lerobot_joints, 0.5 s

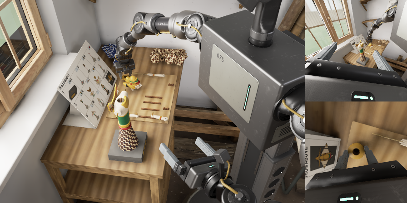R joints 28 72 -97 43 -24 12 0, 197 -839 783, -4 -26 -97, -99 16 0, 48. L joints 35 53 -14 139 -44 20 -116, 379 128 1304, 7 -100 -7, -92 -4 -39, 110. Torso joints 871. Base. Camera 641 552 1941, -29 -66 -69, -90 44 -5
{"right_j1.pos": 28.3, "right_j2.pos": 72.0, "right_j3.pos": -97.1, "right_j4.pos": 43.4, "right_j5.pos": -24.1, "right_j6.pos": 12.2, "right_j7.pos": -0.3, "right_grip.pos": 44, "left_j1.pos": 34.7, "left_j2.pos": 52.6, "left_j3.pos": -14.3, "left_j4.pos": 139.4, "left_j5.pos": -44.2, "left_j6.pos": 19.8, "left_j7.pos": -116.1, "left_grip.pos": 100, "t1.pos": 871.2, "forward.pos": 0.0, "left.pos": 0.0, "turn_left.pos": 0.0}

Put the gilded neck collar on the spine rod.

{"right_j1.pos": 33.3, "right_j2.pos": 83.4, "right_j3.pos": -96.3, "right_j4.pos": 59.8, "right_j5.pos": -26.4, "right_j6.pos": 6.8, "right_j7.pos": -9.6, "right_grip.pos": 35, "left_j1.pos": 34.6, "left_j2.pos": 52.7, "left_j3.pos": -14.2, "left_j4.pos": 139.4, "left_j5.pos": -44.1, "left_j6.pos": 19.8, "left_j7.pos": -116.1, "left_grip.pos": 100, "t1.pos": 871.3, "forward.pos": -0.2, "left.pos": -0.1, "turn_left.pos": 0.0}
